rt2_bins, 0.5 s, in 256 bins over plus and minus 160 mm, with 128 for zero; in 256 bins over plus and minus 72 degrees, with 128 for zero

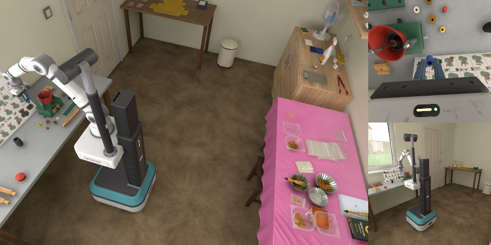R 651 -29 197, -1 -1 -100, 0 100 -1, 18. Base. Camera -667 831 1441, 12 -63 -77, -96 -27 7

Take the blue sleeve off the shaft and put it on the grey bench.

0 133 142 40 128 128 128 255 128 128 128
